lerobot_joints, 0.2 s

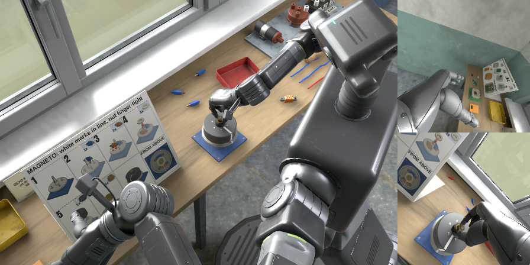R joints 45 49 -79 129 15 -87 87, 365 -167 125, 0 -1 -100, 99 -14 0, 5, tips 16 32 124, 15 61 125, 6 44 72, -10 40 64, -21 40 57. L joints 32 112 -20 135 -121 81 -22, 376 480 461, 76 -1 -65, 11 -98 14, 96, tips 15 12 123, 21 -106 124, 4 -106 125, -13 -107 122, -28 -104 102. Torso joints 331. Base. Camera -7 601 1237, 30 -50 -81, -87 -49 -2
{"right_j1.pos": 45.1, "right_j2.pos": 48.9, "right_j3.pos": -79.2, "right_j4.pos": 128.6, "right_j5.pos": 14.9, "right_j6.pos": -86.8, "right_j7.pos": 86.7, "right_grip.pos": 5, "right_thumb_x.pos": 15.5, "right_thumb_y.pos": 32.0, "right_thumb_z.pos": 124.4, "right_index_x.pos": 15.5, "right_index_y.pos": 60.9, "right_index_z.pos": 125.2, "right_middle_x.pos": 6.4, "right_middle_y.pos": 43.6, "right_middle_z.pos": 71.9, "right_ring_x.pos": -10.0, "right_ring_y.pos": 40.4, "right_ring_z.pos": 64.1, "right_little_x.pos": -21.0, "right_little_y.pos": 39.6, "right_little_z.pos": 57.4, "left_j1.pos": 31.7, "left_j2.pos": 111.8, "left_j3.pos": -20.1, "left_j4.pos": 134.9, "left_j5.pos": -121.0, "left_j6.pos": 80.9, "left_j7.pos": -21.7, "left_grip.pos": 100, "left_thumb_x.pos": 15.0, "left_thumb_y.pos": 12.0, "left_thumb_z.pos": 123.1, "left_index_x.pos": 21.1, "left_index_y.pos": -105.6, "left_index_z.pos": 124.2, "left_middle_x.pos": 3.9, "left_middle_y.pos": -106.2, "left_middle_z.pos": 125.3, "left_ring_x.pos": -12.6, "left_ring_y.pos": -106.9, "left_ring_z.pos": 121.5, "left_little_x.pos": -28.2, "left_little_y.pos": -104.4, "left_little_z.pos": 102.2, "t1.pos": 330.7, "forward.pos": 0.0, "left.pos": 0.0, "turn_left.pos": 0.0}

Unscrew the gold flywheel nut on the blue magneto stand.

{"right_j1.pos": 49.4, "right_j2.pos": 57.9, "right_j3.pos": -82.5, "right_j4.pos": 127.4, "right_j5.pos": 22.9, "right_j6.pos": -61.2, "right_j7.pos": 63.0, "right_grip.pos": 0, "right_thumb_x.pos": 16.2, "right_thumb_y.pos": 48.8, "right_thumb_z.pos": 119.6, "right_index_x.pos": 17.4, "right_index_y.pos": 46.4, "right_index_z.pos": 120.8, "right_middle_x.pos": 6.4, "right_middle_y.pos": 43.6, "right_middle_z.pos": 69.0, "right_ring_x.pos": -10.0, "right_ring_y.pos": 40.4, "right_ring_z.pos": 61.2, "right_little_x.pos": -20.5, "right_little_y.pos": 39.5, "right_little_z.pos": 56.3, "left_j1.pos": 31.6, "left_j2.pos": 111.7, "left_j3.pos": -20.1, "left_j4.pos": 134.9, "left_j5.pos": -121.1, "left_j6.pos": 81.0, "left_j7.pos": -21.6, "left_grip.pos": 100, "left_thumb_x.pos": 15.0, "left_thumb_y.pos": 11.9, "left_thumb_z.pos": 123.1, "left_index_x.pos": 21.1, "left_index_y.pos": -105.6, "left_index_z.pos": 124.2, "left_middle_x.pos": 3.9, "left_middle_y.pos": -106.2, "left_middle_z.pos": 125.3, "left_ring_x.pos": -12.6, "left_ring_y.pos": -106.9, "left_ring_z.pos": 121.5, "left_little_x.pos": -28.2, "left_little_y.pos": -104.4, "left_little_z.pos": 102.2, "t1.pos": 331.1, "forward.pos": 0.0, "left.pos": 0.1, "turn_left.pos": 0.0}
